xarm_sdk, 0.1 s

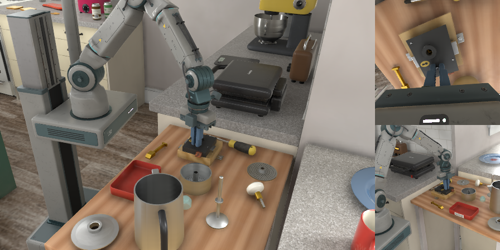R 537 -148 904, 0 0 -100, 91 -42 0, 8. Base. Camera 737 -1060 1493, -22 84 -49, 96 26 3
arm.set_servo_cartesian([536.6, -148.4, 904.1, 179.9, 0.2, 65.4])
arm.set_gripper_position(59)
base.move(0.0, 0.0, 0.0)

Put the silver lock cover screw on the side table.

arm.set_servo_cartesian([536.7, -148.6, 905.0, 180.2, -0.3, 94.2])
arm.set_gripper_position(0)
